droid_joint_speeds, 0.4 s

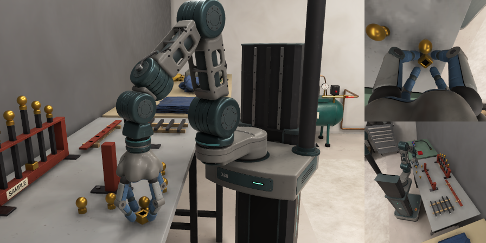R joints 9 3 3 136 0 41 -93, 482 -84 31, 0 0 -100, 16 99 0, 42, tips 0 -30 157, 32 0 157, 0 31 157, -31 0 157. Torso joints 533. Base. Camera 1034 429 452, -79 -55 -26, -57 82 -3

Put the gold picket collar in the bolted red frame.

[0.00, 0.00, 0.05, 0.02, 0.00, -0.07, 0.00, 0.83, 0.000, 0.015, 0.000, -0.014, 0.000, 0.000, 0.000, -0.014, 0.000, 0.014, 0.000, 0.000, 0.000, 0.000, 0.000, 0.000]
